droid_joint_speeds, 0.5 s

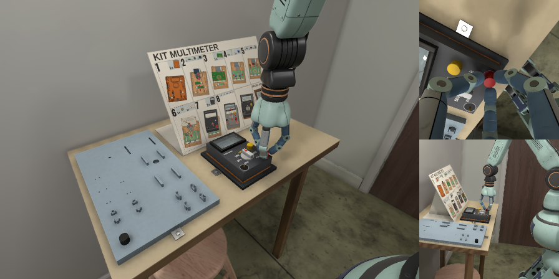R joints 14 28 123 4 22 156, 377 -102 49, 0 0 -100, -99 -10 0, 17, tips 0 -16 145, 15 7 146, -13 10 145. Torso joints 290. Camera 33 255 399, 73 -40 -55, -49 -87 -1

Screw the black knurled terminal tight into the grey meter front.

[-0.29, -0.18, 0.12, -0.10, 0.05, -0.73, 0.84, 0.000, -0.006, 0.002, 0.004, 0.004, 0.000, -0.006, 0.000, 0.002, 0.000]
